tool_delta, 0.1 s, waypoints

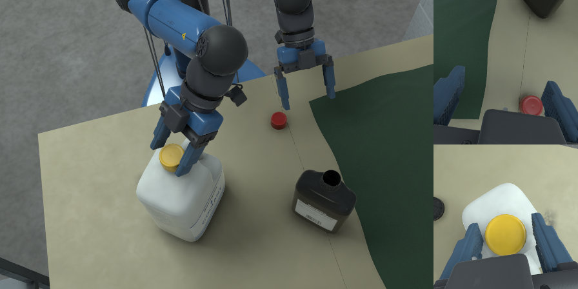R -140 735 332, -46 79 -41, -66 -1 75, 60. L 134 898 536, 16 74 -65, -97 0 -24, 94. Camera 1006, -7 90 43, 100 8 0

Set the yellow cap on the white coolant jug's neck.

R500499501501500499502 L500500500500499500500
